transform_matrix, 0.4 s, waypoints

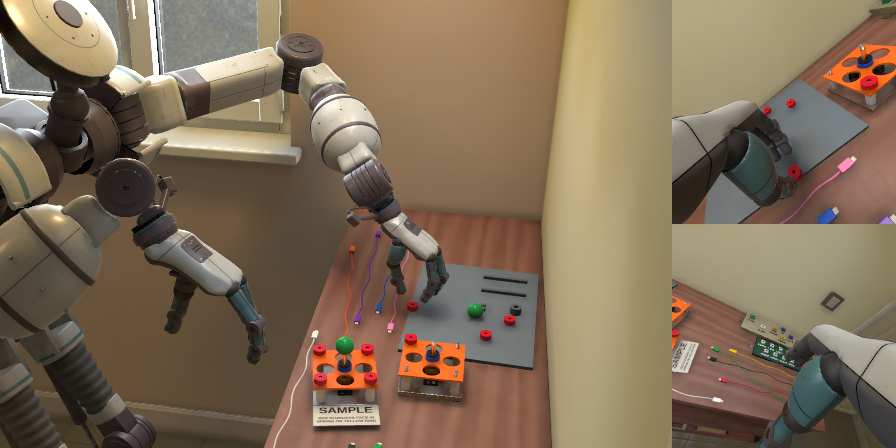R 618 -331 319, 0 0 -100, 100 0 0, 119, tips 21 -14 152, 30 130 154, 6 130 155. L 710 328 59, 0 0 -100, -100 -6 0, 34, tips 21 -31 153, 33 -85 155, 9 -85 154. Base. Camera 1216 -1279 1059, -35 82 -45, 92 40 1
right matrix: 0.001 1.000 0.001 0.618 1.000 -0.001 0.000 -0.331 0.000 0.001 -1.000 0.319; gripper: 0.119; thumb: 0.021 -0.014 0.152; index: 0.030 0.130 0.154; middle: 0.006 0.130 0.155
left matrix: 0.058 -0.998 0.000 0.710 -0.998 -0.058 0.004 0.328 -0.004 0.000 -1.000 0.059; gripper: 0.034; thumb: 0.021 -0.031 0.153; index: 0.033 -0.085 0.155; middle: 0.009 -0.085 0.154
base: 0.000 0.000 0.000

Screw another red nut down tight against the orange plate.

right matrix: 0.001 1.000 0.000 0.618 1.000 -0.001 0.000 -0.331 0.000 0.000 -1.000 0.319
left matrix: 0.067 -0.998 -0.001 0.709 -0.998 -0.067 0.004 0.328 -0.004 0.001 -1.000 0.028; gripper: 0.033; index: 0.033 -0.085 0.154
